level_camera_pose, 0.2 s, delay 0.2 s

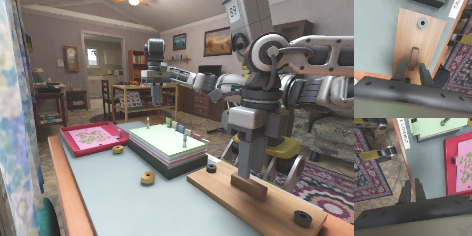R -82 112 739, 0 100 0, -79 0 -61, 12. L 147 175 317, 0 100 0, 79 0 61, 34. Base. Camera 255, 1 24 97, 100 -2 0
R479528435500600500421500439012 L537544329500600500579500561034 B500500500

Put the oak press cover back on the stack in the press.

R477528439500600500421500439012 L537544330500600500579500561034
